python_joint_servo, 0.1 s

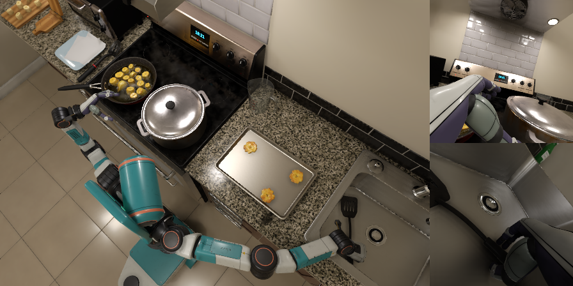R joints 114 68 -122 40 83 -51 38, 540 -783 756, -10 -4 -99, 51 -86 -1, 36, tips 15 22 122, 23 73 123, 6 73 123, -9 31 78, -18 32 71. L joints 17 54 79 129 107 -90 57, 320 383 1101, 50 -75 -43, -85 -34 -39, 93, tips 15 10 122, 21 -103 119, 4 -105 123, -13 -106 119, -28 -102 98. Torso joints 195. Camera 185 -439 2108, 26 32 -91, 65 -76 -8
right.servo_j([1.986, 1.189, -2.135, 0.698, 1.447, -0.894, 0.662])
right.gripper.move(0.036)
right.move_thumb(0.015, 0.022, 0.122)
right.move_index(0.023, 0.073, 0.123)
right.move_middle(0.006, 0.073, 0.123)
right.move_ring(-0.009, 0.031, 0.078)
right.move_little(-0.018, 0.032, 0.071)
left.servo_j([0.296, 0.948, 1.371, 2.254, 1.864, -1.568, 0.989])
left.gripper.move(0.093)
left.move_thumb(0.015, 0.010, 0.122)
left.move_index(0.021, -0.103, 0.119)
left.move_middle(0.004, -0.105, 0.123)
left.move_ring(-0.013, -0.106, 0.119)
left.move_little(-0.028, -0.102, 0.098)
torso.move(0.195)

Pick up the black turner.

right.servo_j([1.985, 1.188, -2.136, 0.701, 1.443, -0.891, 0.666])
right.move_ring(-0.009, 0.030, 0.077)
right.move_little(-0.017, 0.032, 0.071)
left.servo_j([0.295, 0.949, 1.371, 2.254, 1.862, -1.568, 0.989])
